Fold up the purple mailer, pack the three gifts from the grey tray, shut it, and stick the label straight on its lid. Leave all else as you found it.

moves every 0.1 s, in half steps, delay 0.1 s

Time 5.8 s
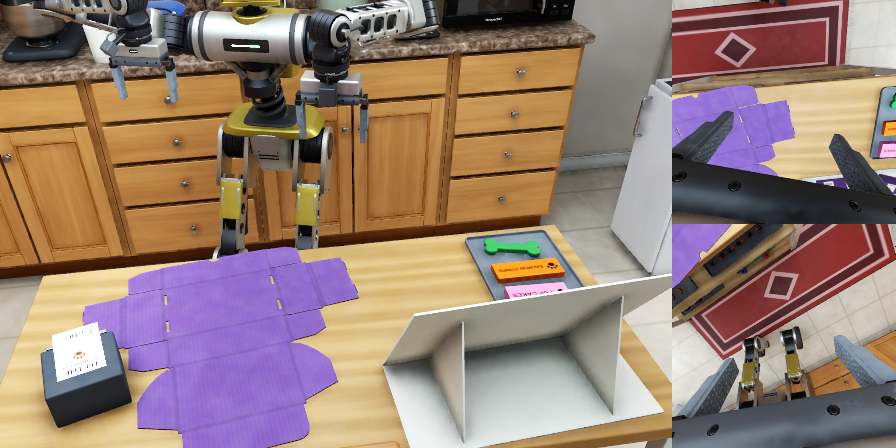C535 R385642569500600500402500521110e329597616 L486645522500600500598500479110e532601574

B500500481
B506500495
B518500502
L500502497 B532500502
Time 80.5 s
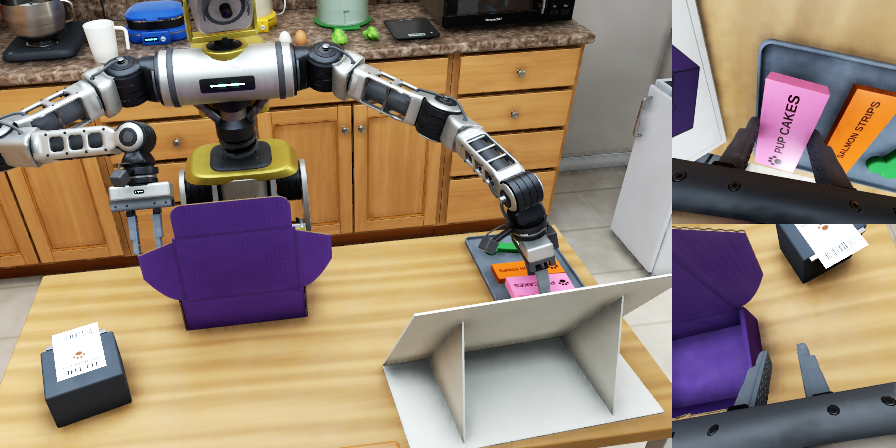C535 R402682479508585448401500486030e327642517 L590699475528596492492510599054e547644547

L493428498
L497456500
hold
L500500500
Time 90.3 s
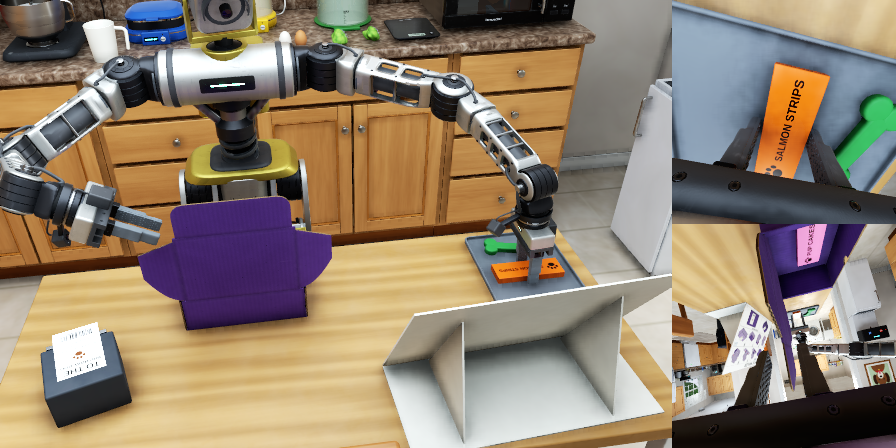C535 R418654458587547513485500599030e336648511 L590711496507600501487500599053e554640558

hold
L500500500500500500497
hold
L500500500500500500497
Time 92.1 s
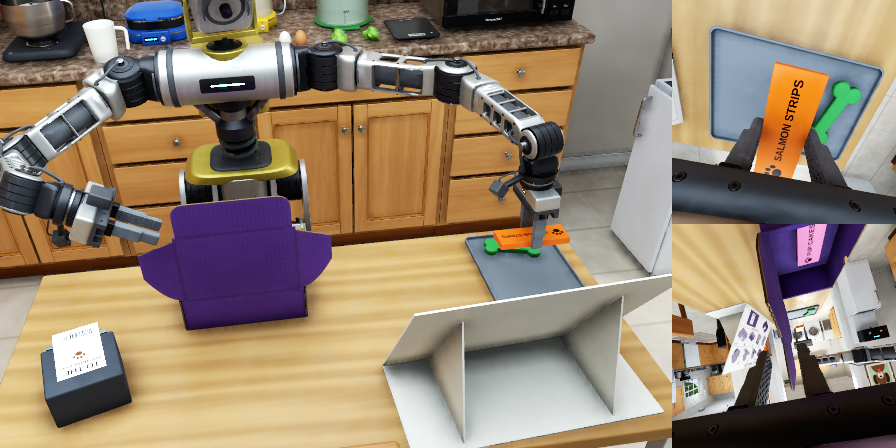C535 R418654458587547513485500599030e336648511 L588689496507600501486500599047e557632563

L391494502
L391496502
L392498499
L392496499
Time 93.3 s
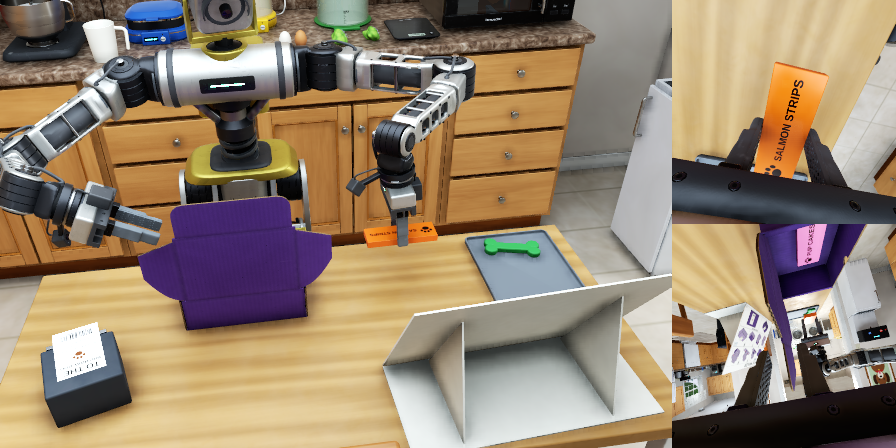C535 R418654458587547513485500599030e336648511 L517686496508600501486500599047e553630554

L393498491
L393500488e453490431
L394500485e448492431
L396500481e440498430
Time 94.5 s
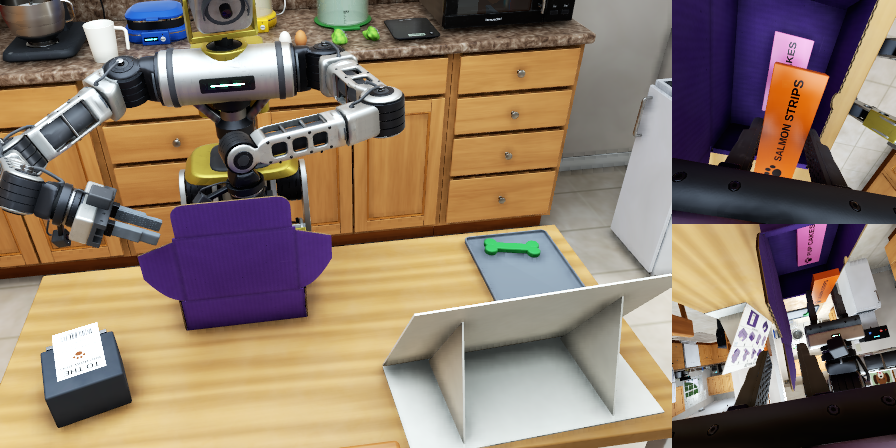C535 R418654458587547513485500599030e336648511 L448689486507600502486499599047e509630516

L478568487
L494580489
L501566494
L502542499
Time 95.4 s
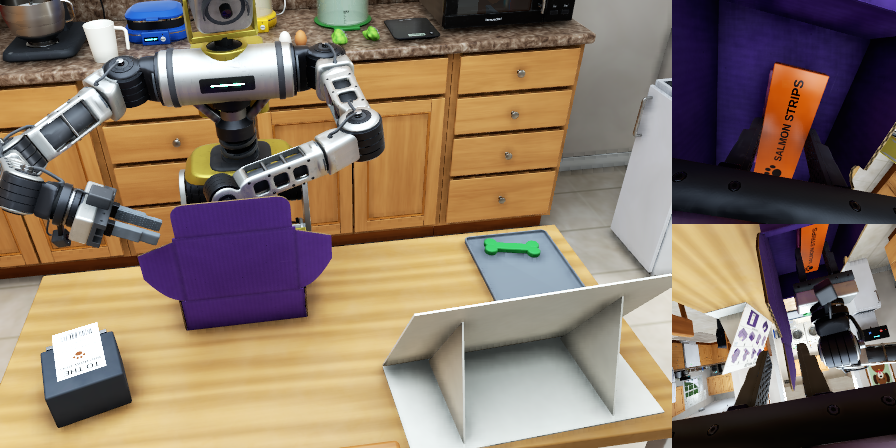C535 R418654458587547513485500599030e336648511 L445706484507600501486500599047e505640516

hold
hold
L501498502
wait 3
L500500500500500500517
hold
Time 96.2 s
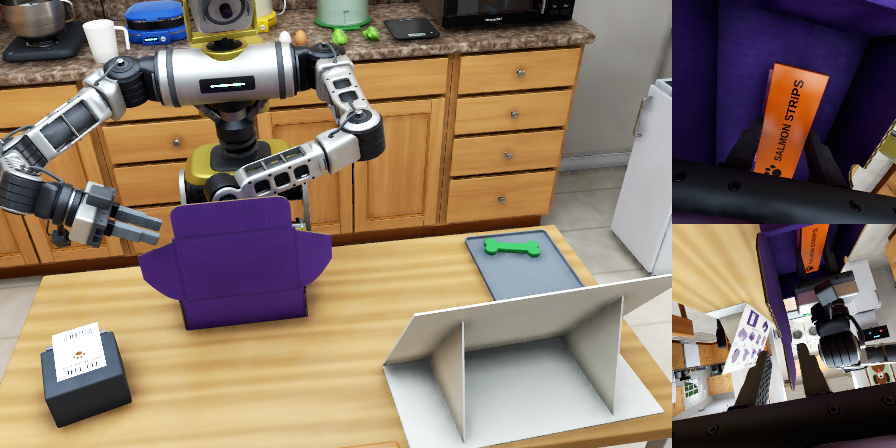C535 R418654458587547513485500599030e336648511 L445706484507600501486500599047e505639516

hold
hold
L501476502
L504434505
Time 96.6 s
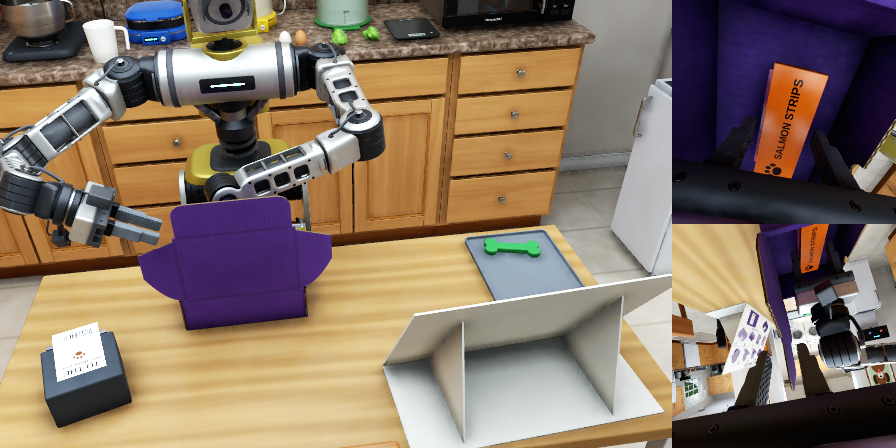C535 R418654458587547513485500599030e336648511 L445706484507600501486500599064e505639516

L512410509
L524418515
L547444519500502500497
L574472525500504500500
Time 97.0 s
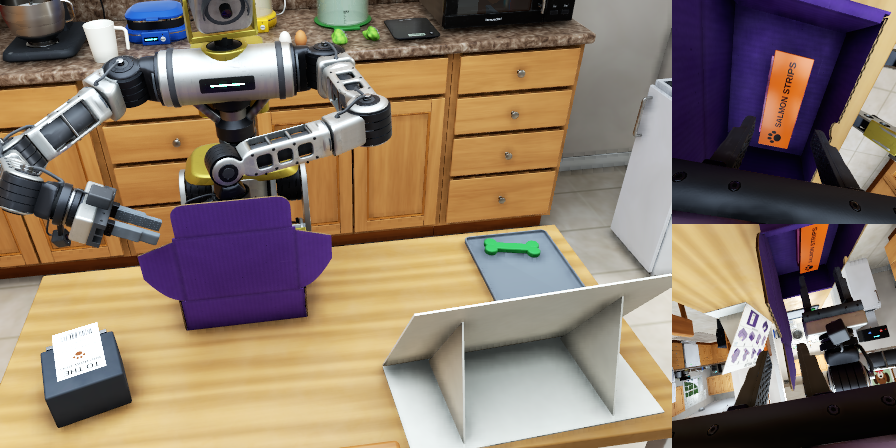C535 R418654458587547513485500599030e336648511 L449689486507600501486500599064e512630518

L593490530500504500497
L600496533502504499497
L601498534502506499497
L600498533502506499497e581492564
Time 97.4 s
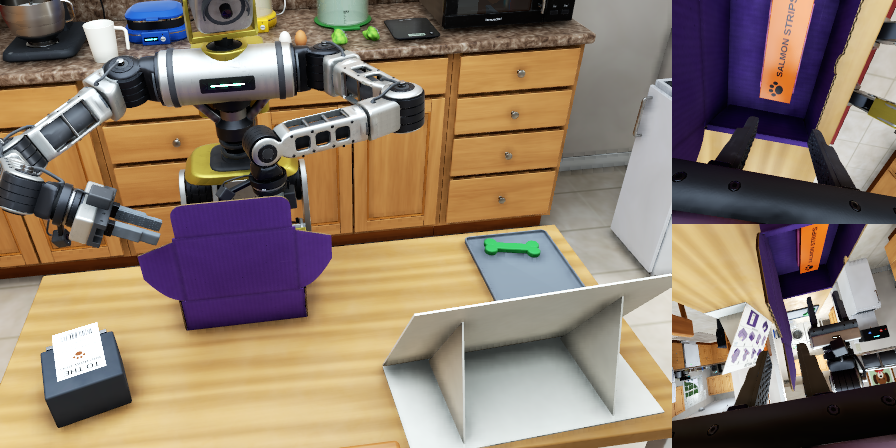C535 R418654458587547513485500599030e336648511 L472686494507600500490500600056e531629528

L600498533500504500497
L600498533500504500497
L600500533502506499497
L601500531502506499497
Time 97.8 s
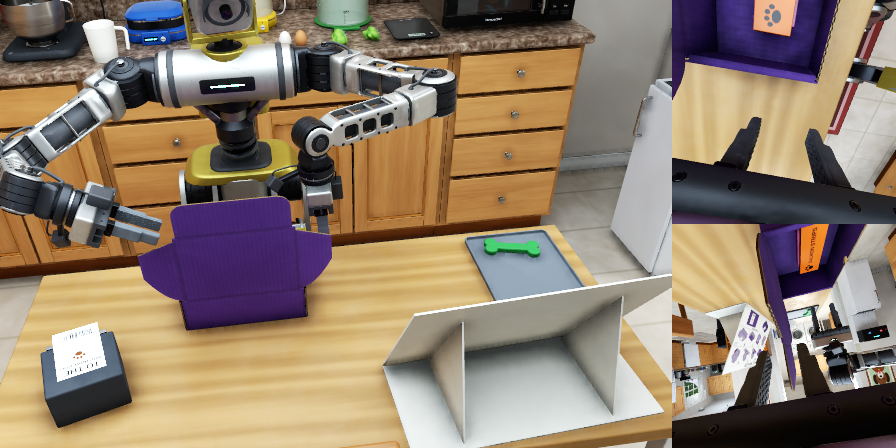C535 R418654458587547513485500599030e336648511 L491686500507600500493501600050e547629545

L602500528502506499497
L604500524500506500497
L603502520500506500497
L603502517502504499497e524502572
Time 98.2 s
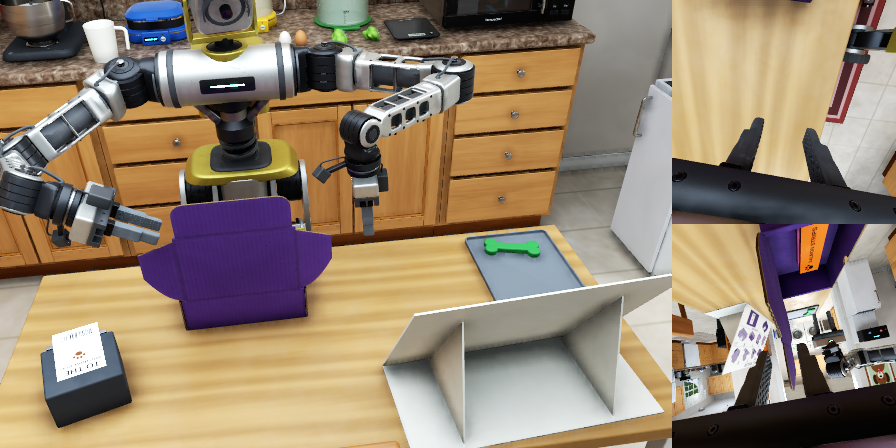C535 R418654458587547513485500599030e336648511 L516686506506600500499500600044e557631563

L605502516502504499497e518500567
L605504516500506500500e514500565
L605504516500506500500
L604502514499506498500
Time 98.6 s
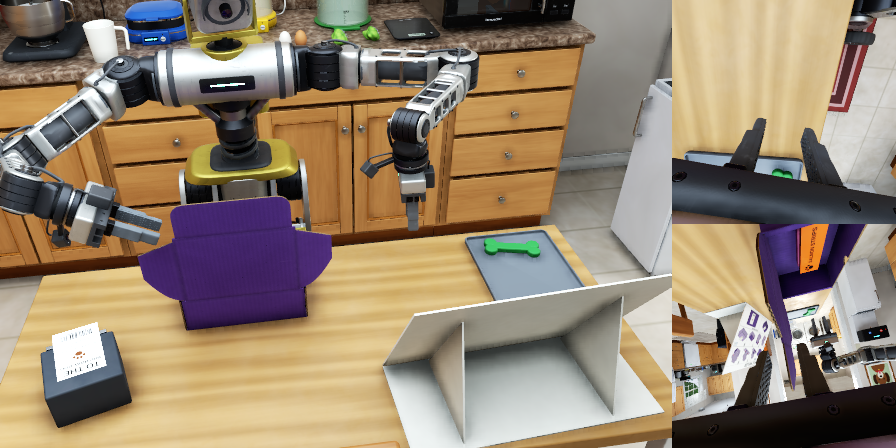C535 R418654458587547513485500599030e336648511 L536687509506600500502500600041e560631578

L604502514499506498500
L604502514500508500500
L605504516502508499500
L603504517502506499500
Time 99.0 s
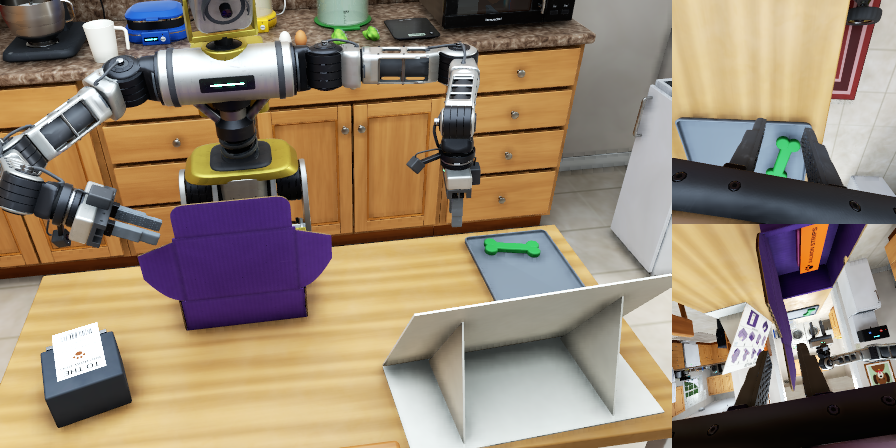C535 R418654458587547513485500599030e336648511 L559687512506600499507500600041e561632585

L602502516499506498500
L604502514499506498500
L581502511
L539502505
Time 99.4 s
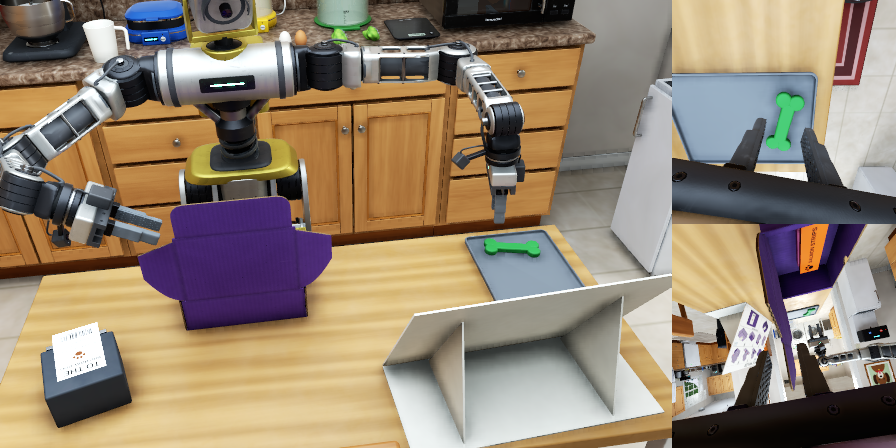C535 R418654458587547513485500599030e336648511 L581688516507600499511500599041e561632586

hold
hold
L497500500500502500500
hold
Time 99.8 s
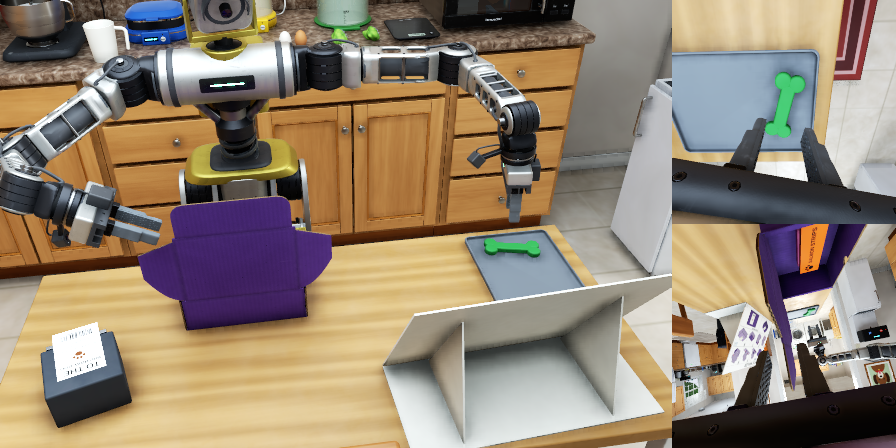C535 R418654458587547513485500599030e336648511 L584688516507600499511500599041e561632586

hold
L507540500500500500497
L514580499
L513592500500500500497
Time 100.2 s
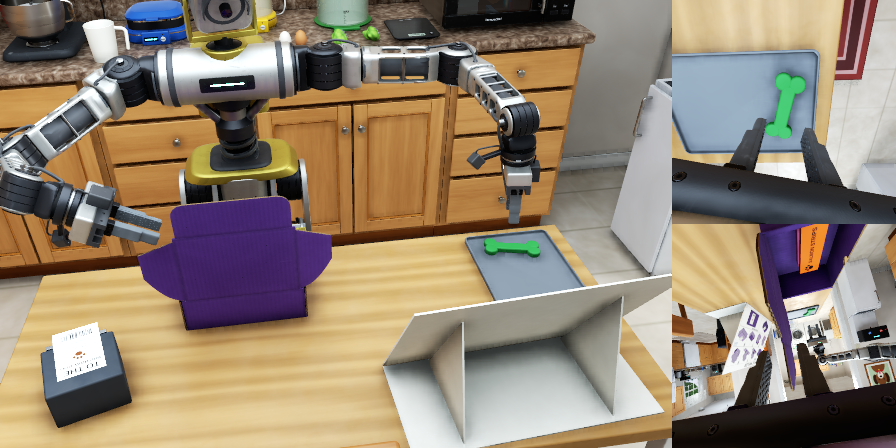C535 R418654458587547513485500599030e336648511 L585696516507600499512500599038e561633585

L507580500
L504560499
L502540499
L500520500
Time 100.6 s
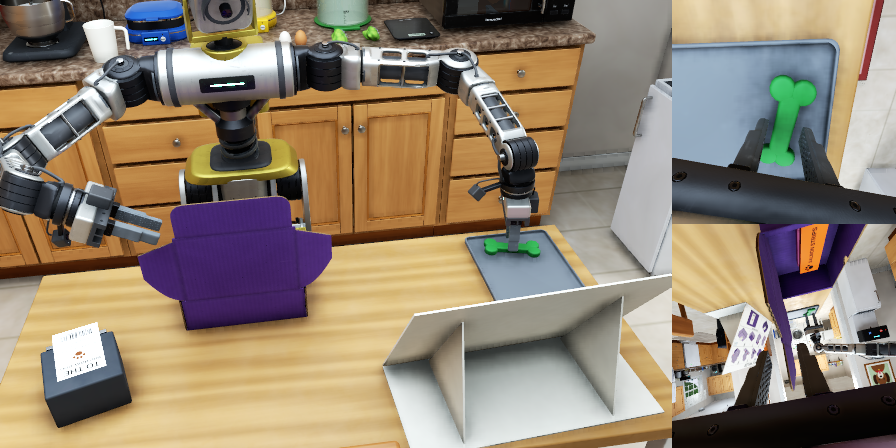C535 R418654458587547513485500599030e336648511 L586709516507600499512500599037e560636582

L500506500
hold
L500500500500500500497
hold
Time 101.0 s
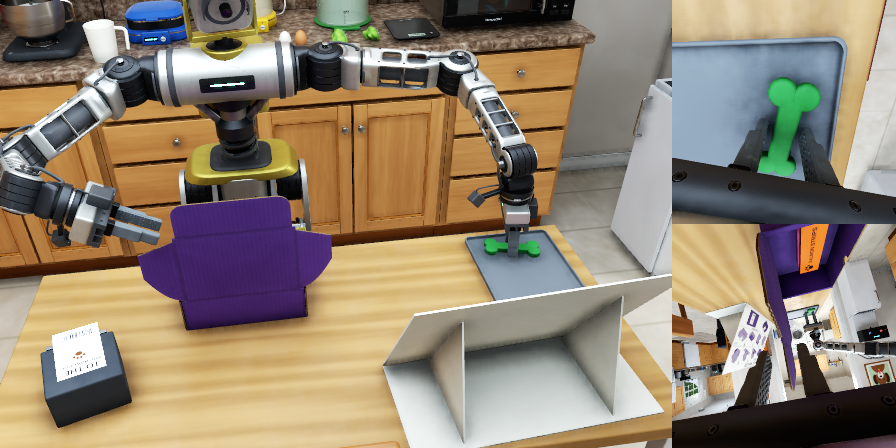C535 R418654458587547513485500599030e336648511 L586711516507600499512500599035e560636582

L500498500500500500497
hold
L500500500500500500497
hold
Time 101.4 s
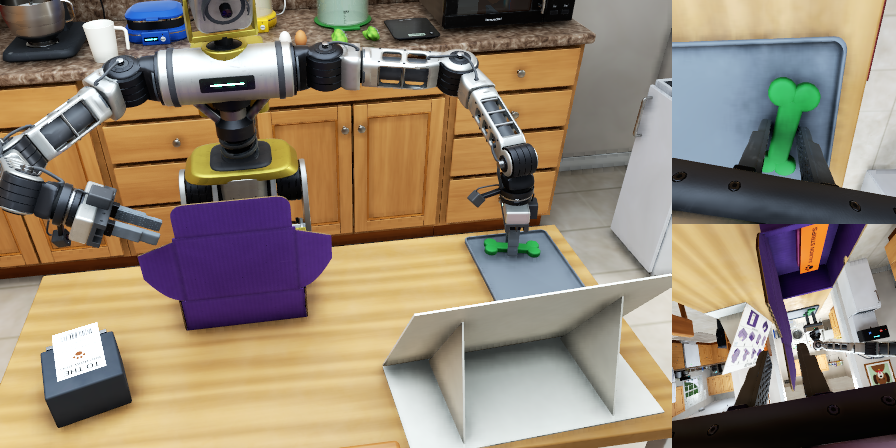C535 R418654458587547513485500599030e336648511 L586711516507600499512500599028e560636582

L500500500500500500497
hold
L500500500500500500497
hold
L500500500500500500497
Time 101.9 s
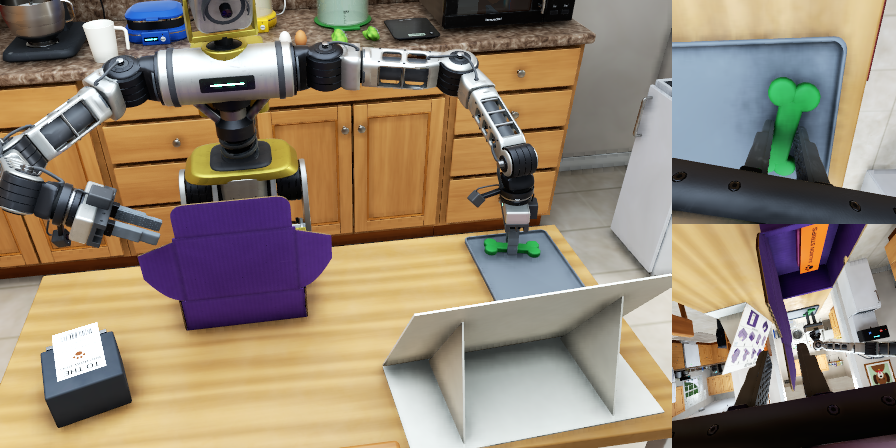C535 R418654458587547513485500599030e336648511 L586711516507600499512500599023e560636582

hold
L500496500
L500478500
L500458500
L497440500
L494428499
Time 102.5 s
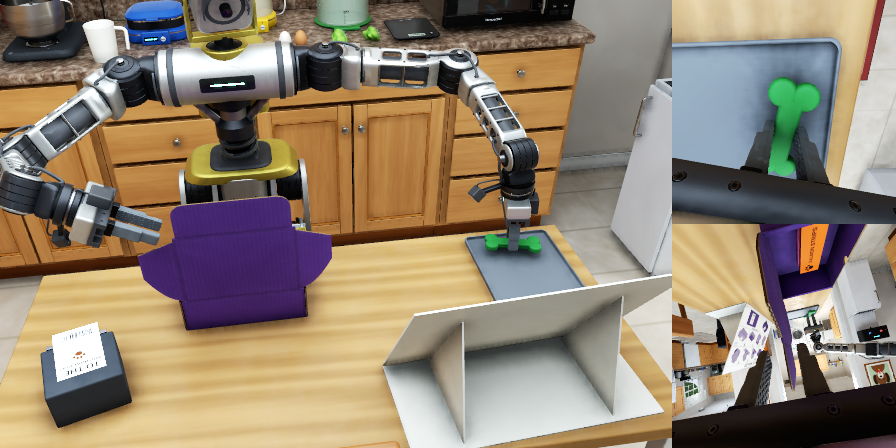C535 R418654458587547513485500599030e336648511 L586705516507600499512500599023e561634584

L494424499
L494430499
L496456501
hold
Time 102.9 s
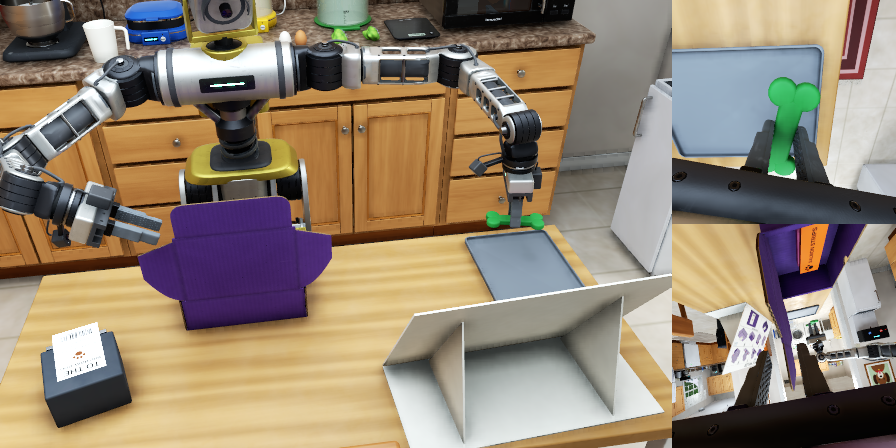C535 R418654458587547513485500599030e336648511 L585689516507600499512501599023e561633586

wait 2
L499500498
hold
L499500498
L499500498
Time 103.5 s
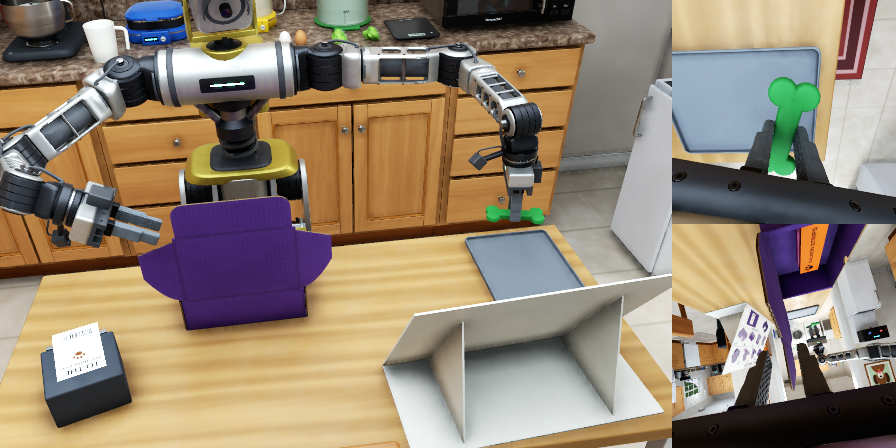C535 R418654458587547513485500599030e336648511 L585689516507600499512500599023e561633586

hold
hold
L457498493500498500500
L412496486500496500500
L395496484502494499500
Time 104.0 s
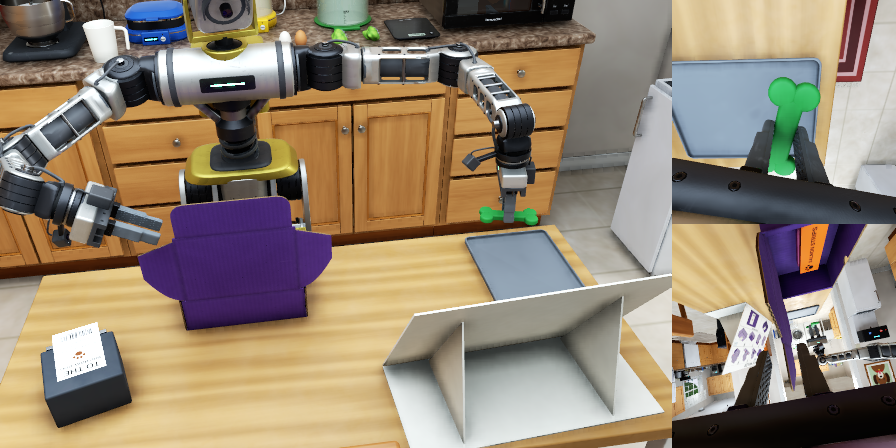C535 R418654458587547513485500599030e336648511 L575689514507600499511500599023e561633586

L396496486500492500500
L395496484500494500500
L396496486501494502500
L398496484501494502500
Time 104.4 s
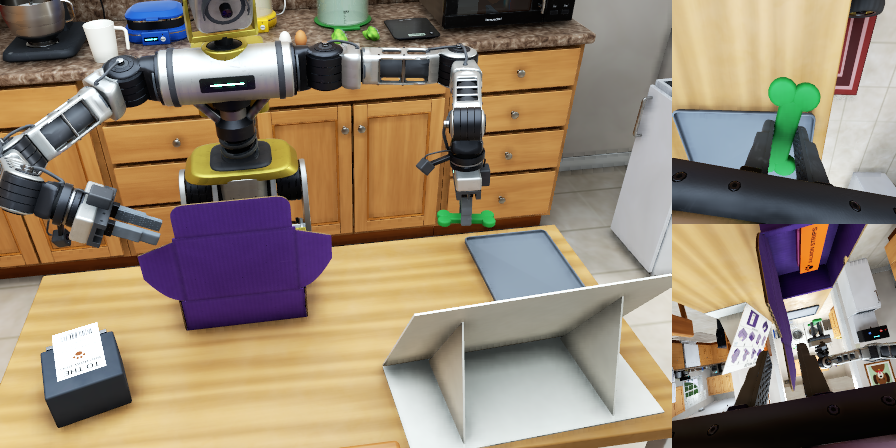C535 R418654458587547513485500599030e336648511 L553688511507600500506500600023e561633582

L398496484500494500500
Re500500500 L395496484500494500500e494496452
L395496484500494503500
L397494483498494501500
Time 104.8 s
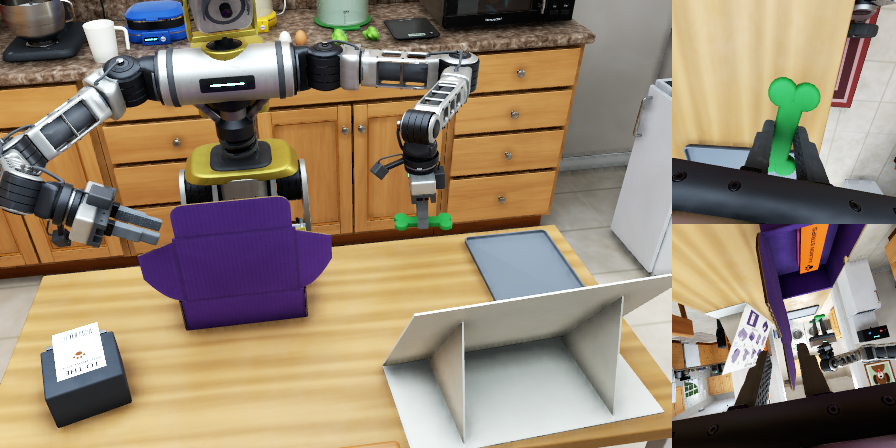C535 R418654458587547513485500599030e336648511 L527687507507600500501500600023e559633572

L398496484500494500500
L397496483501494502500
L397496480501494502500
L399498479500494500500e463494418
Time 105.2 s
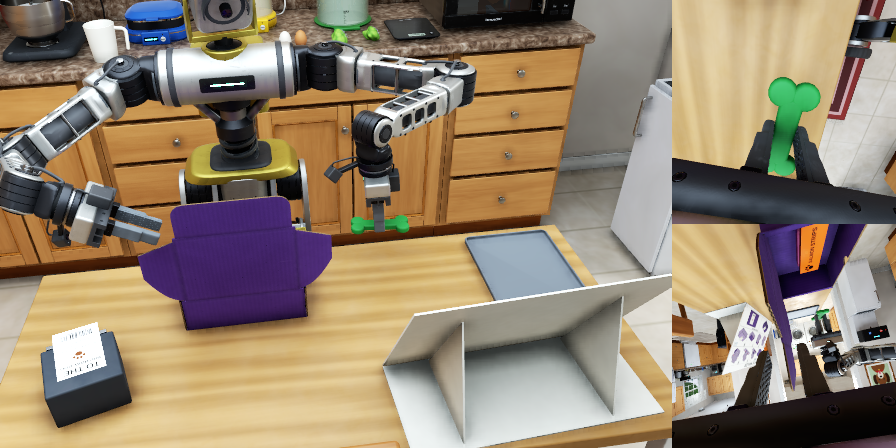C535 R418654458587547513485500599030e336648511 L505686503507600501496499600023e554634556

L399500476500494500500e454496419
L400500470498494501500e446500418
L400502470498494501500
L402502469500496500500
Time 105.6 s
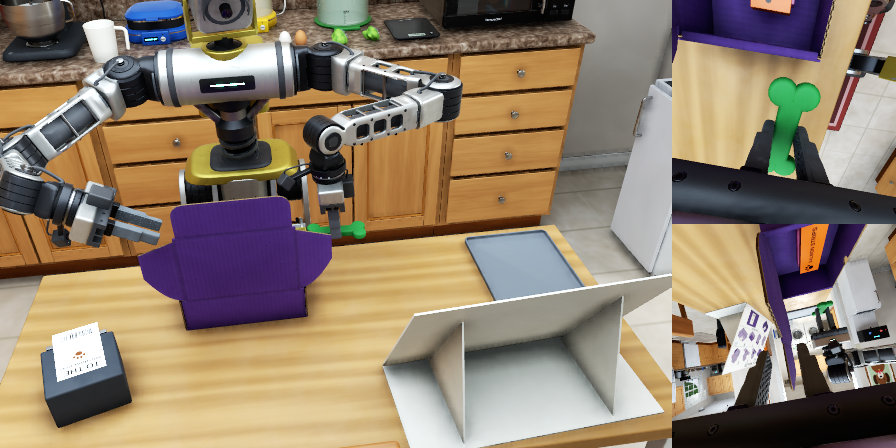C535 R418654458587547513485500599030e336648511 L486686498507600501492500600023e542633538

L400502467500496500500
L400502467498494501500
L402500469498494501500
L402500469
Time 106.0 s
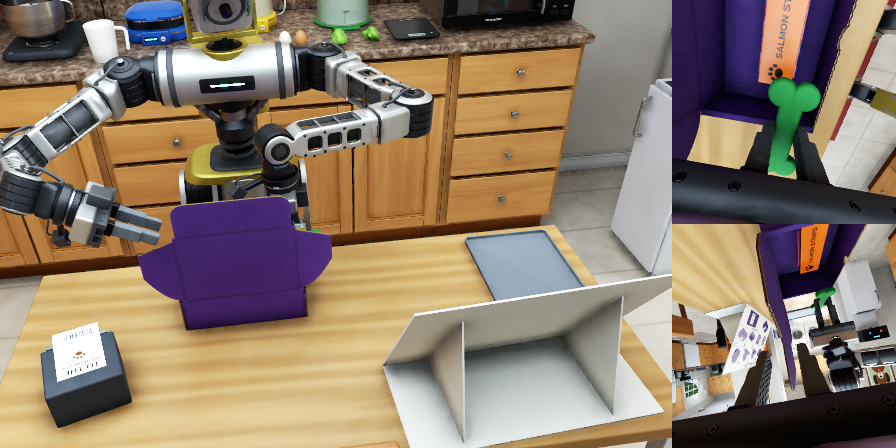C535 R418654458587547513485500599030e336648511 L464686491507600501488500599023e524634523

L403504471500496500500
L420516473500496500500
L440530477498496501500
L468554481
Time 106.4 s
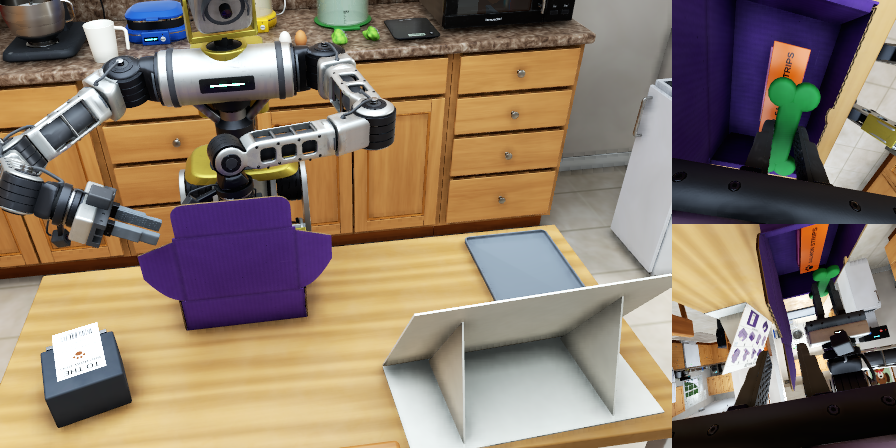C535 R418654458587547513485500599030e336648511 L446690486508600501486500599023e507636516

L489568486
L500560493
L500540497
L500518500
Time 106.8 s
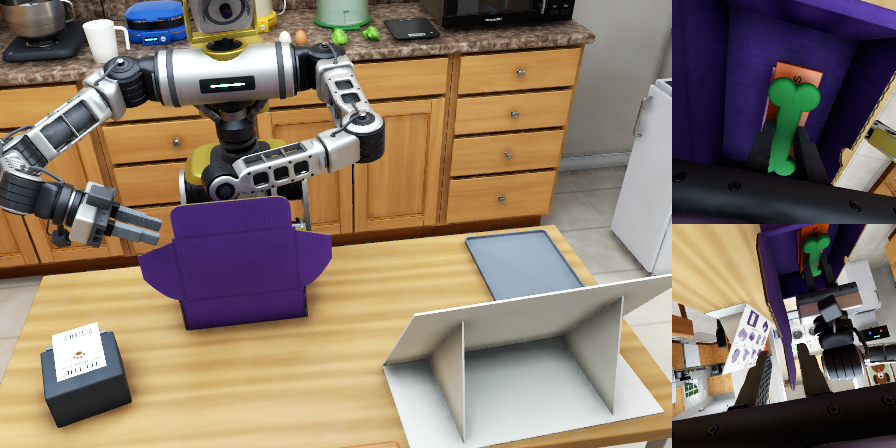C535 R418654458587547513485500599030e336648511 L445702484507600501485500599023e505642516

hold
L500500500
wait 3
L501498502
hold
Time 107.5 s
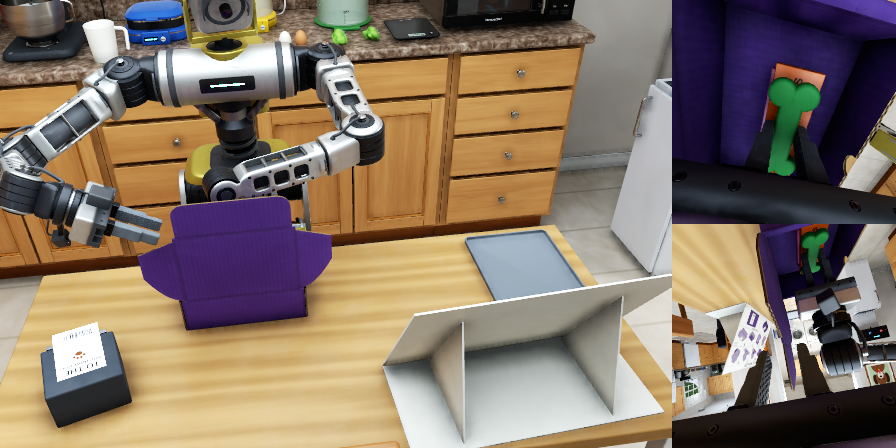C535 R418654458587547513485500599030e336648511 L445703484507600501485500599023e505642516

hold
hold
L500500500500500500517
hold
hold
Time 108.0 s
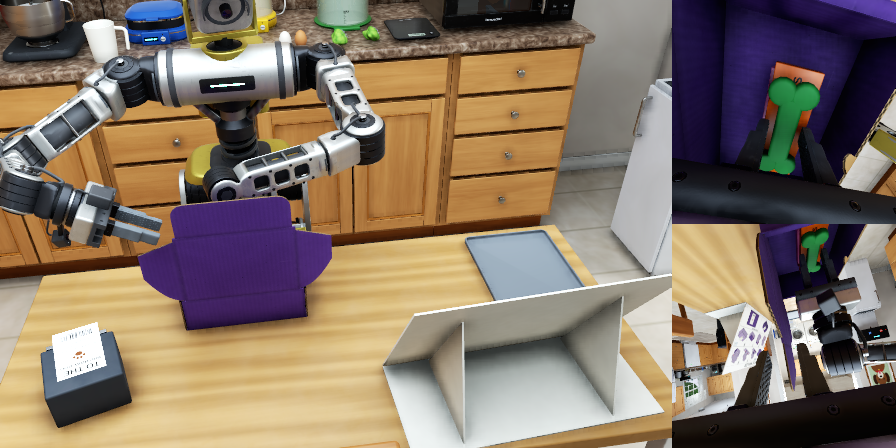C535 R418654458587547513485500599030e336648511 L445703484507600501485500599040e505642516

hold
L504476502
L506434505501500502500
L520414507500500507500
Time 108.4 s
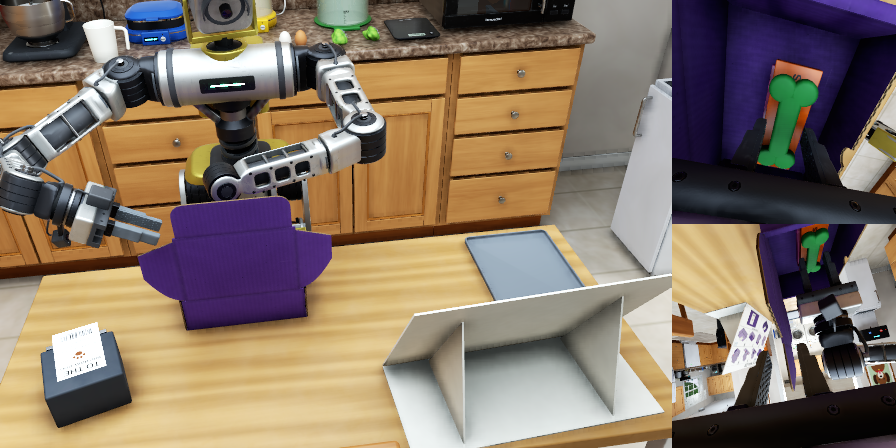C535 R418654458587547513485500599030e336648511 L446696484507600501485500599040e507639516

L544420509498500517500
R514508502 L564438509496500528500
R539520505 L575454506495500534500
R557530509500500500497 L581464504495500536503
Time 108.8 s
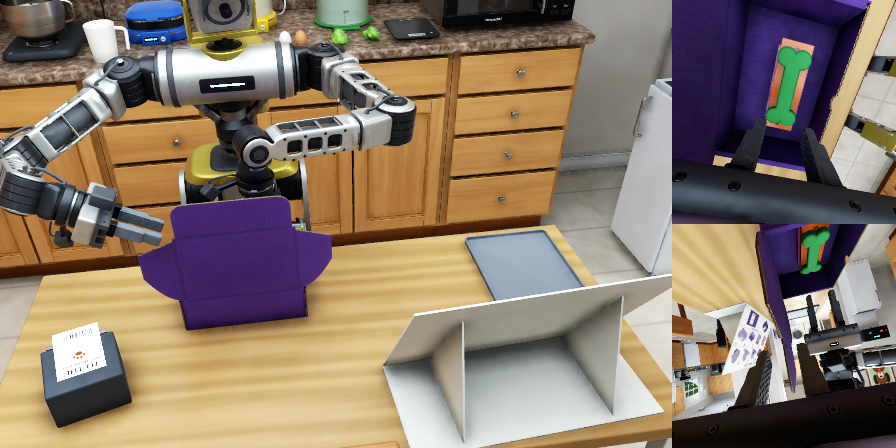C535 R422656458587547513485500599030e337649510 L458682486488599498485500599040e526635524

R562534509 L584468505495500536500
R547524509500500500497 L582468506497500535500
R522512509500500500497 L582466506497500535500
R502502506500500500497 L581464504495500536500
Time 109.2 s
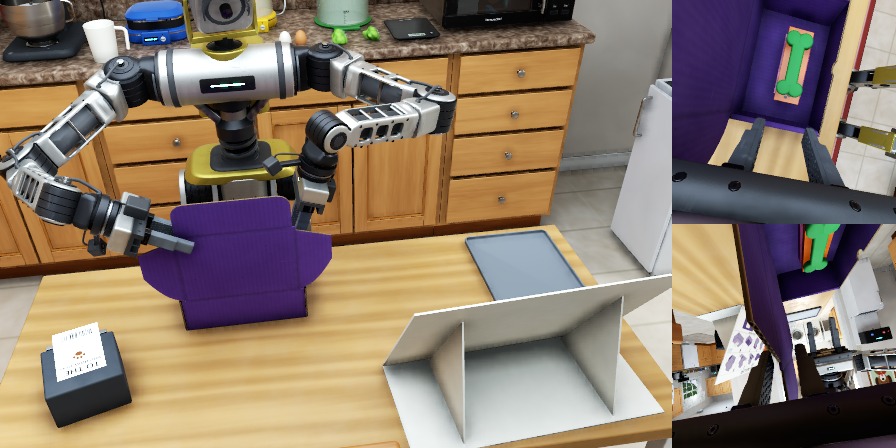C535 R431661460587547513485500599024e341652509 L476674487462592495485500599043e545639542

R497500502500500500497 L580466500495500536500
R500500500500500500497 L572470489495500536500
R500500500500500500497 L558476471495500536500e516504531
R500500500500500500497 L543484450494500535500
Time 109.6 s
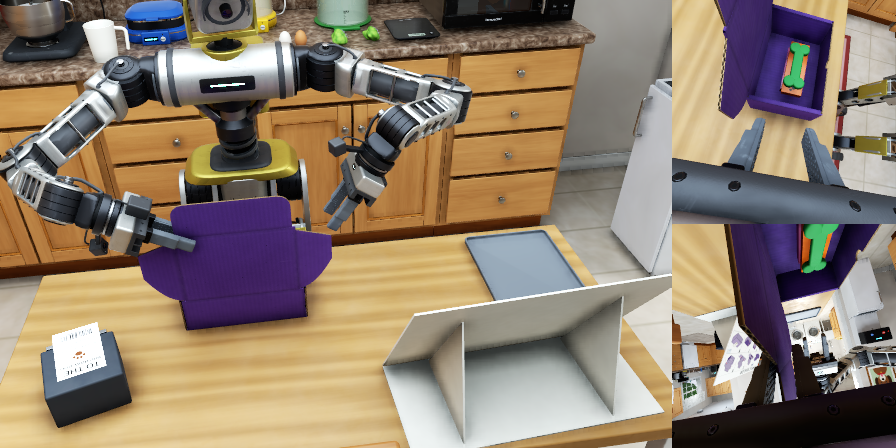C535 R431661460587547513485500599018e341652509 L492668484438578491485500599043e553640554

R499500498500500500497 L527490430494500535500
R499500498500500500497 L517496417495500536500
R500500500500500500497 L514498412495500536500
R500500500500500500497 L511498419495500534500
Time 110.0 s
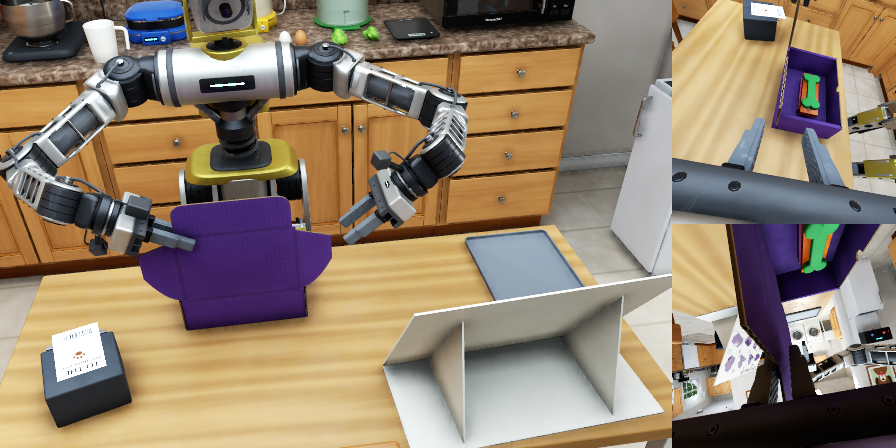C535 R431661460587547513485500599012e341652509 L497666468419558488486500599043e546645545

R500500500500500500497 L503496430496500531500
L490498450494500529500
R500500500500500500497 L472498473494498532500
L459500489495498534500
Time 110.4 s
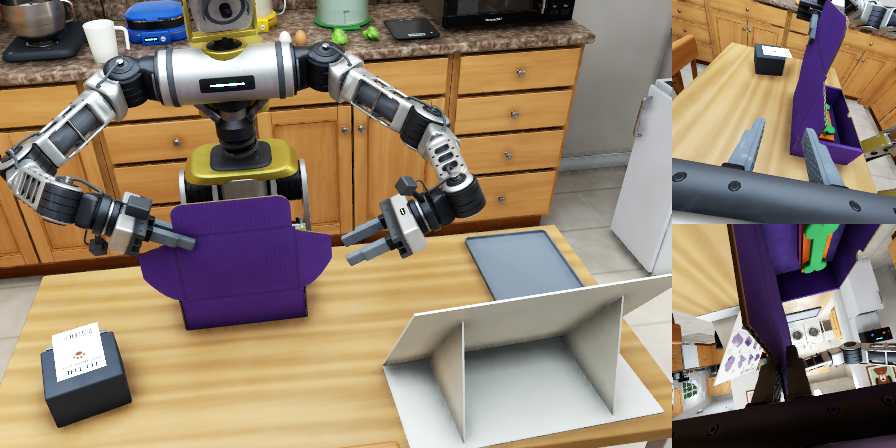C535 R431661460587547513485500599003e341652509 L494665457408536487486500599043e537650535

L452500496494500535500
L460500500496500528500
R501500502500500500497 L481500502498500514500
hold
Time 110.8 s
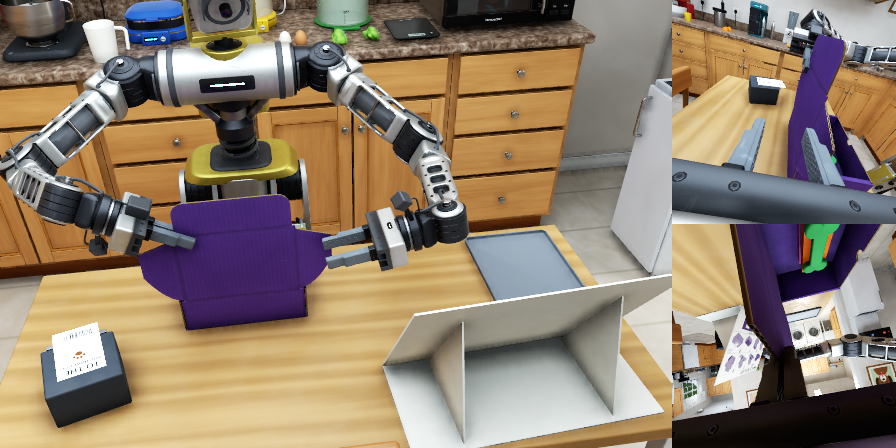C535 R431661460587547513485500599003e341652509 L487666456403517486486500599043e534656536

hold
R500500500500500500507
R500500500500500500490 L497500512500500500510
L492500536
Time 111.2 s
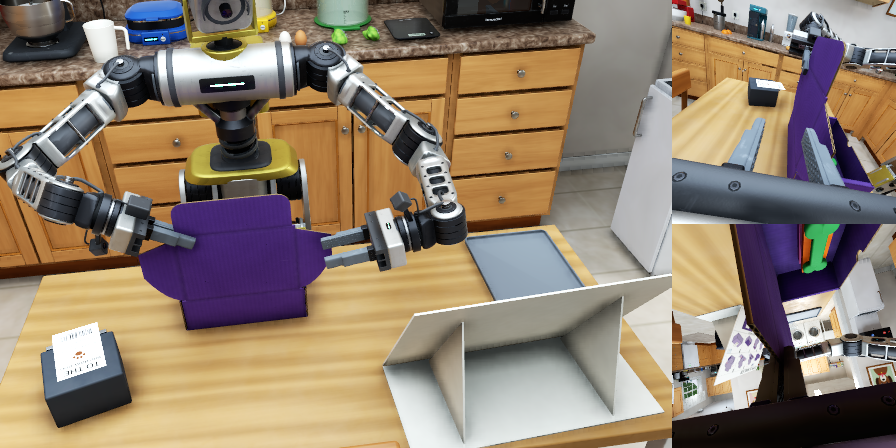C535 R431661460587547513485500599003e341652509 L486665457402517486486500599053e535657537

L483500550500500500509
L472500549
L459500539500500500504
L448500527
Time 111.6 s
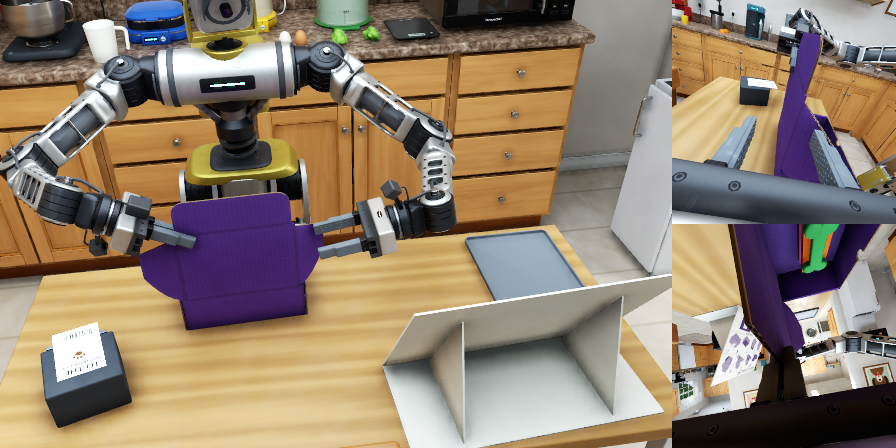C535 R431661461587547515483500599003e341652509 L481665467403517485485500599066e542660547

L444500515
L441500502500502500500
L445500497500502500482
L455500497
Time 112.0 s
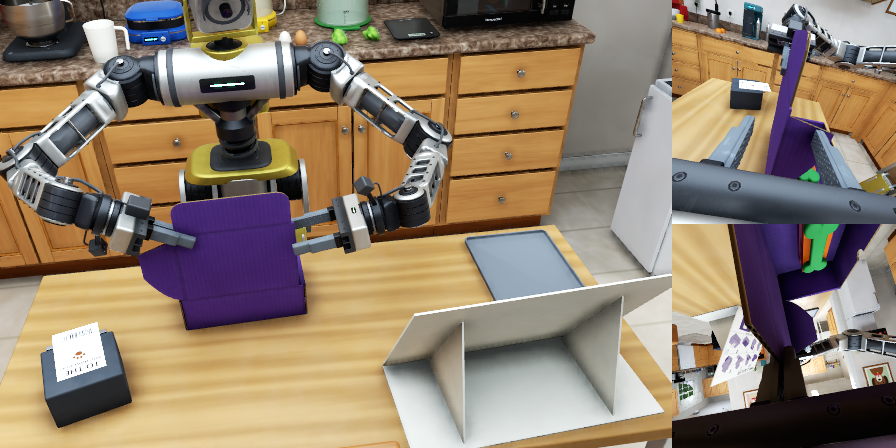C535 R431661460587547514484500599003e341652509 L469665468403517486486500599058e541662546

L472502496500500500466
L490502493
R503500500500500500528 L498500491500500500476
L501500492
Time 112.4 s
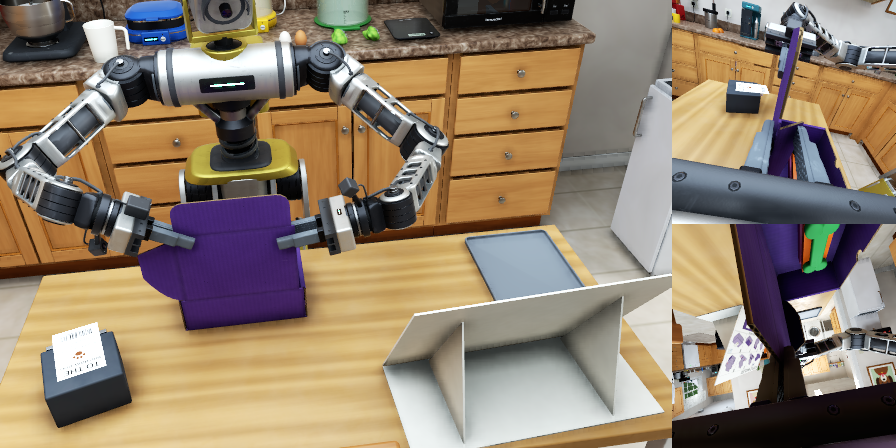C535 R431661460587547513485500599014e341652509 L466666467403517486486500599007e539662544

L499500496
hold
R479490498 L500500497
R445470494
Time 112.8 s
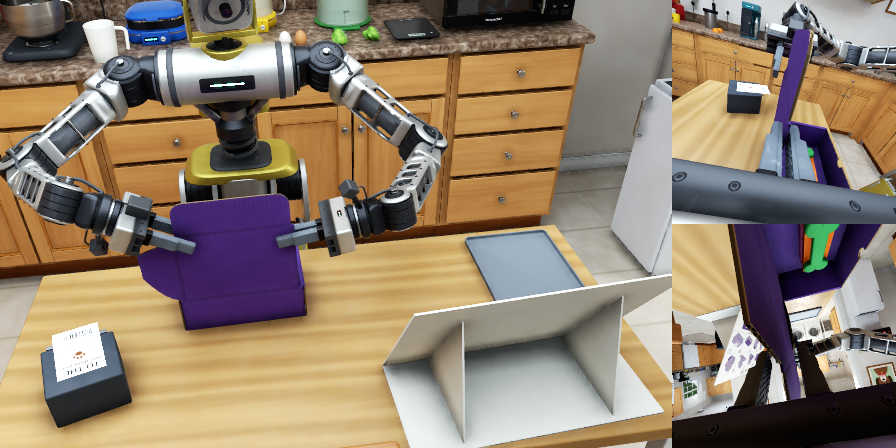C535 R430661460587547513485500599031e340652510 L466666467402517486486500599006e538662543

R432462486
R448474481500500497500
R472488469501500492507
R484498449504500485500
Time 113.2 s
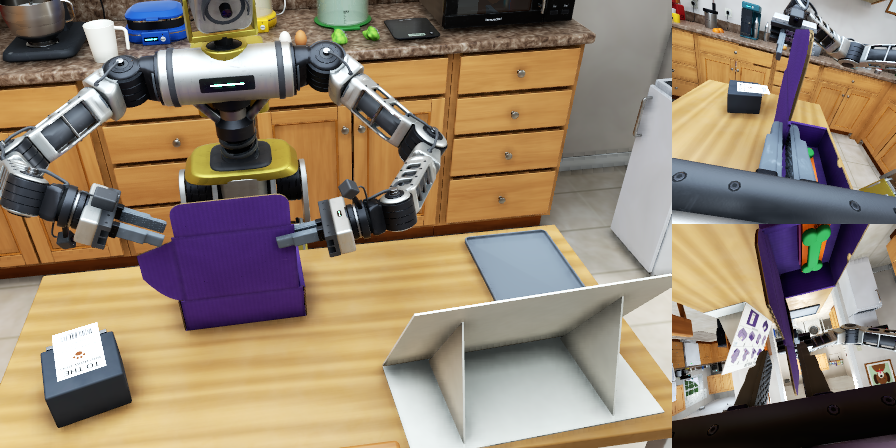C535 R418655456589545513486500599032e337649510 L466666466402517486486500599006e538662543

R489510443504500479510
R489528456504500475500
R485540476504500475503
R482546493504500475500
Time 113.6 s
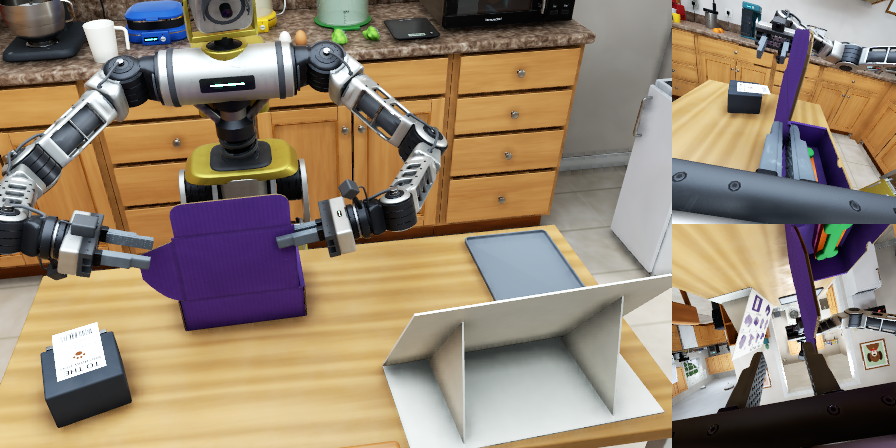C535 R415660447595528514485500599045e344654508 L466666466402517486486500599006e538662543

R486538508502500479506
R490526523502500486500
R498510537501500494511
R507506550
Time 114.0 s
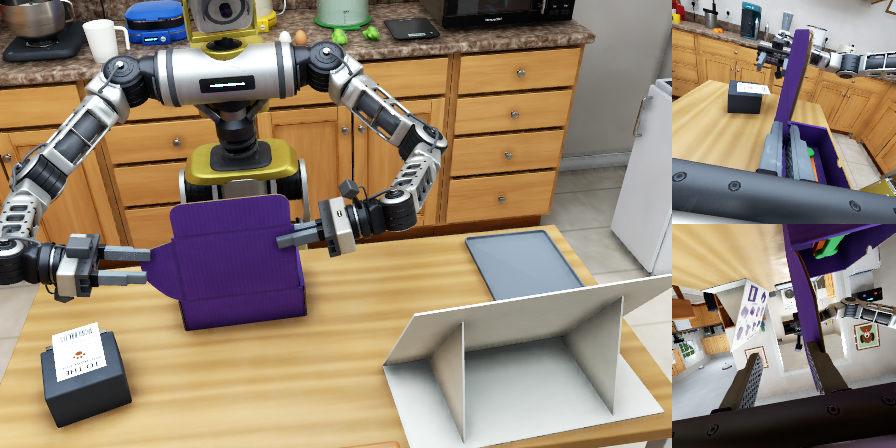C535 R413665451598517514486500599062e341661512 L466666467402517487487501599006e538662543

R523504553500500500504
R539502548
R551502537
R559502525
